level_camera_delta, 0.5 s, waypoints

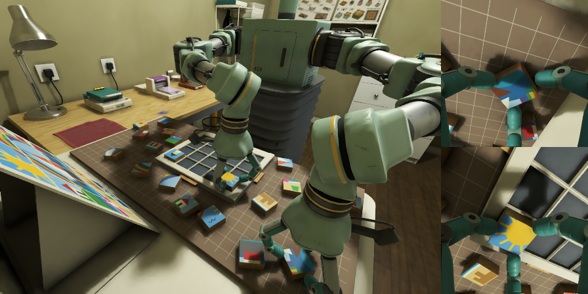R 38 339 400, 0 100 2, 57 -2 82, 46, tips 0 -30 136, 28 15 133, -28 15 133. L 152 350 199, 0 100 1, 20 1 -98, 50, tips 0 34 135, 28 -16 133, -28 -16 133. Base. Camera 377, 2 52 86, 100 -4 0

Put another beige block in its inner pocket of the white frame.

R499502500500500500485t500504498i486497494m514497494 L500500500500500500497t500499500i500500499m500500499 B500500500
